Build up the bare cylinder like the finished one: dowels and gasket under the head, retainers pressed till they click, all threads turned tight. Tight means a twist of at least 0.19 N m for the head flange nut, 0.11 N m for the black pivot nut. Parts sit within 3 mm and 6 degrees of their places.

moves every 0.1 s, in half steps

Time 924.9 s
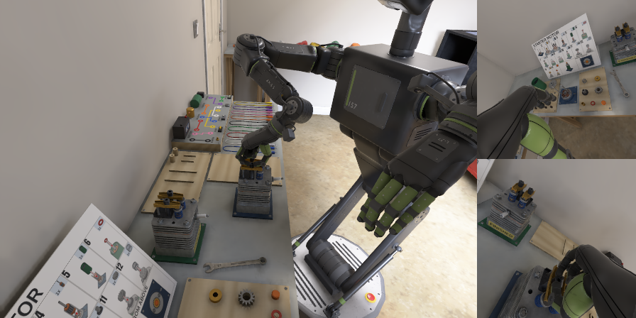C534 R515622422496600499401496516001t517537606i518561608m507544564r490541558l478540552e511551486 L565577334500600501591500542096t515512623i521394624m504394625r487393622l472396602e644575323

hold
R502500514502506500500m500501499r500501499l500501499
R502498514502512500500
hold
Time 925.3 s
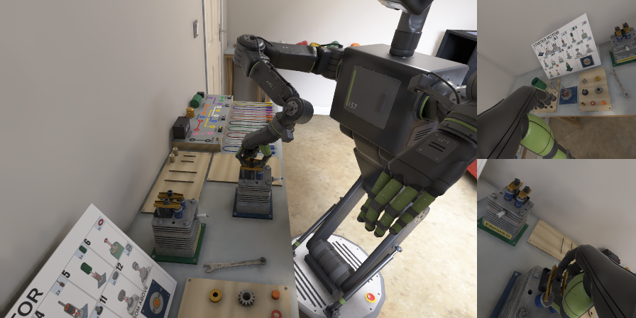C534 R515622422496600500402496521001t518537606i518561608m507545563r490542556l478541551e511552485 L565577334500600501591500542096t515512623i521394624m504394625r487393622l472396602e644575323

R502500514r499502499
R502500514500502500500
hold
Rt504522484i505477484
R502500510t501508496i501491496
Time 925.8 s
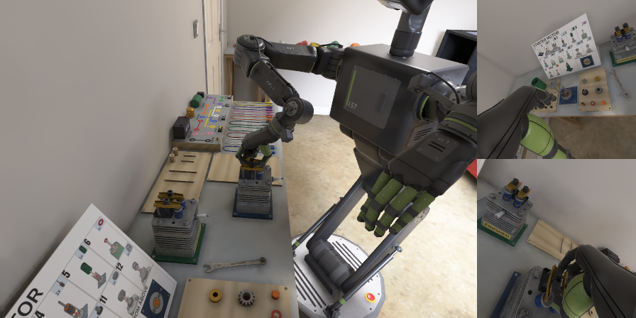C534 R515622422496600500402496521001t518537606i518561608m507545563r490543556l478541551e511552485 L565577334500600501591500542096t515512623i521394624m504394625r487393622l472396602e644575323

R500500508t500499500i500501500r500499500
R500500506t500497500i500503500
R500500502t500495500i500506500
Rt499492501i499506500m500499505r500500503l501499504
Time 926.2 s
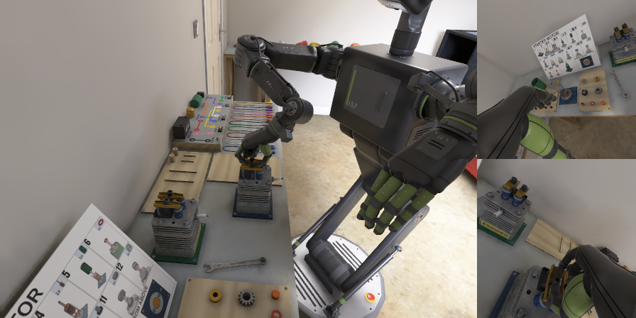C534 R515622423496600500402496522007t518533606i518565608m507545563r490542556l478541551e511552484 L565577335500600501591500542096t515512623i521394624m504394625r487393622l472396602e644575323

Rt499494500i499502500m500498507r500499504l500499503
Rt500497500m500499509r500498507l501498506
Ri500498500l500499503
Rm499501504r500500504l500500503
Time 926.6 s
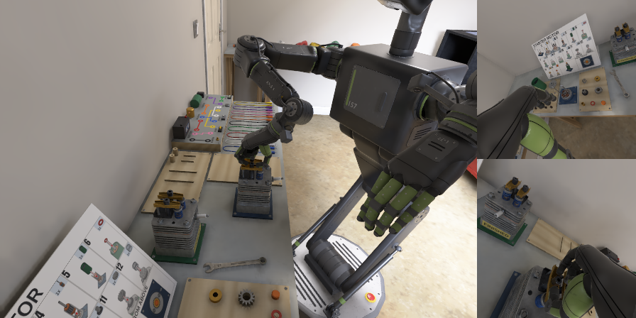C534 R515622422496600500402496522011t518528606i518565608m507543573r490540563l478540557e511552484 L565577334500600501591500542096t515512623i521394624m504394625r487393622l472396602e644575323

Rr500500502l500500502
Rr500500502l501499502
Rm500500501r500500502l501499502
hold
Rr500500501
R502494504
R502480504
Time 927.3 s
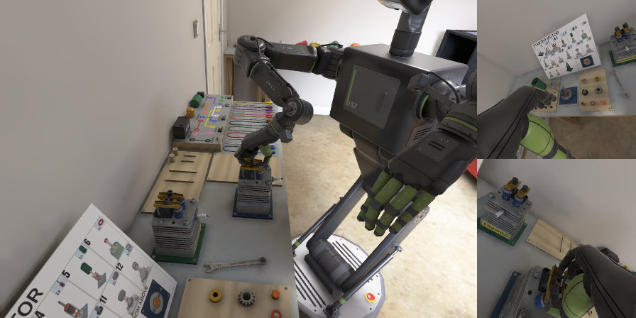C534 R515622422496600500402496521011t518528606i518565608m506543574r490540566l479539559e511552484 L565577334500600501591500542096t515512623i521394624m504394625r487393622l472396602e644575323

R500466504498498500500
R499466516492486500500
R495476534484472499500e493482584
R490494554474456499500e494498636
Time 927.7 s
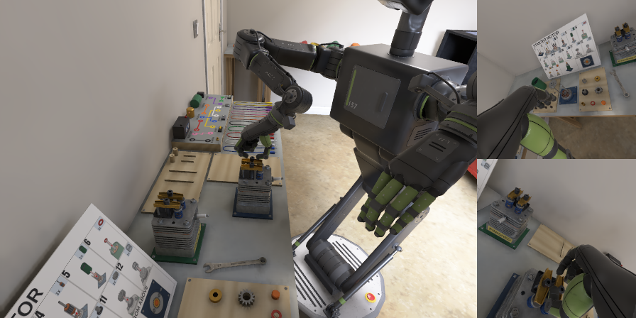C534 R514616425497600494401498511011t518528606i518565608m506543574r490540566l479539559e511548494 L565577334500600501591500542096t515512623i521394624m504394625r487393622l472396602e644575323

R486510564468444499500e508522674
R492534556472450499500
R495552538480466501500
R499552516490482500500
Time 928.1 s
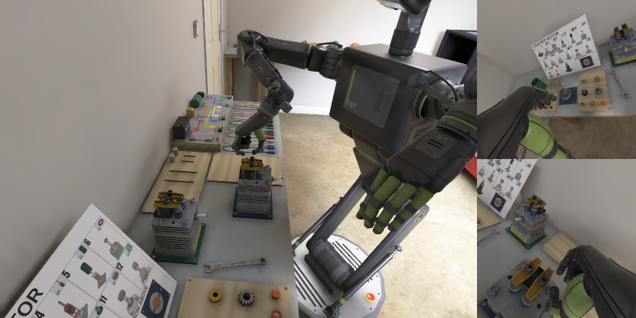C534 R512622436502597474403496477011t518528606i518565608m506543574r490540566l479539559e513556525 L565577335500600501591500542096t515512623i521394624m504394625r487393622l472396602e644575323

R500544504
R502524500
R502506502
hold
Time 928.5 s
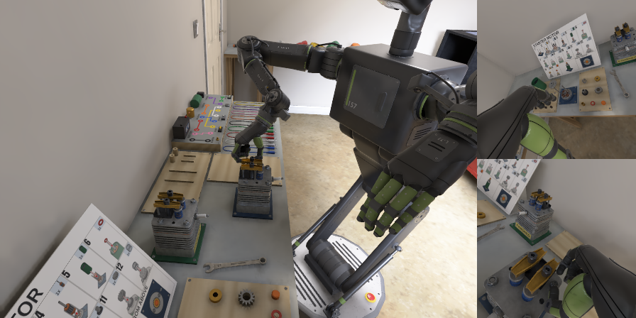C534 R512628436503596473403496475011t518528606i518565608m506543574r490540566l479539559e513560526 L565577334500600501591500542096t515512623i521394624m504394625r487393622l472396602e644575323

hold
R500504504
R500512502
R500516502
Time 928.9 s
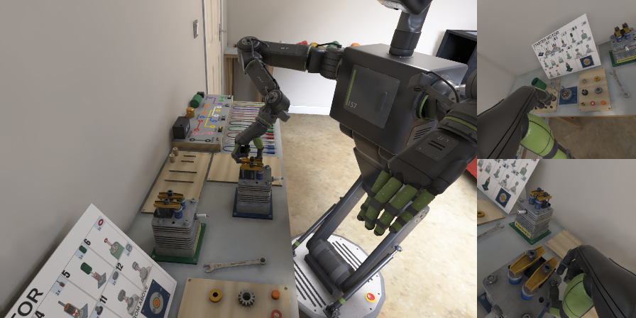C534 R512630436503596473403496475011t518528606i518565608m506543574r490540566l479539559e513561526 L565577335500600501591500542096t515512623i521394624m504394625r487393622l472396602e644575323

R500514502
R502512502e498502494
R502510502
hold
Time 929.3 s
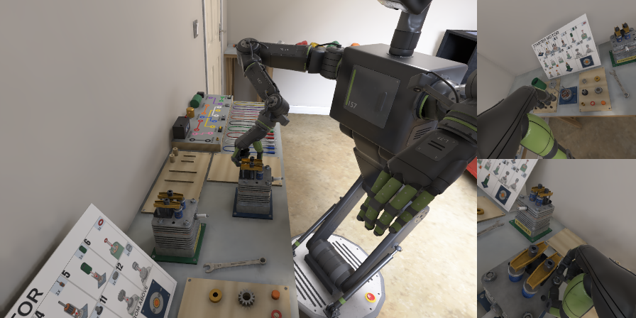C534 R512633436503596473403496475011t518528606i518565608m506543574r490540566l479539559e513562525 L565577334500600501591500542096t515512623i521394624m504394625r487393622l472396602e644575323

hold
hold
Rt500505500i501495500
R502498500
Ri501495500
